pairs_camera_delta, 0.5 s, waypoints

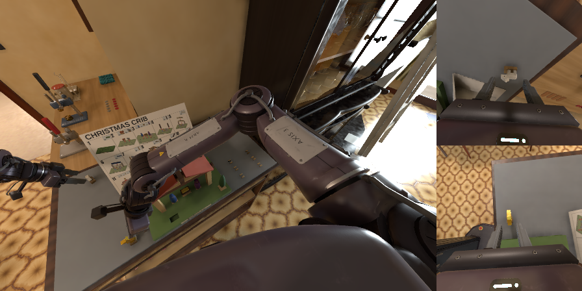R -290 276 483, -43 76 49, -54 -65 54, 30. L -624 141 649, 24 31 92, -82 -45 36, 60. Base. Head -18 50. Camera 676, 0 -63 -77

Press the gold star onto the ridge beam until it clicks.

R: position x=-14 y=+27 z=+21 rotation rx=+0.6 ry=+0.7 rz=-0.5 | L: position x=+0 y=+0 z=+0 | base forward=+0 left=+0 turn_left=+0.0
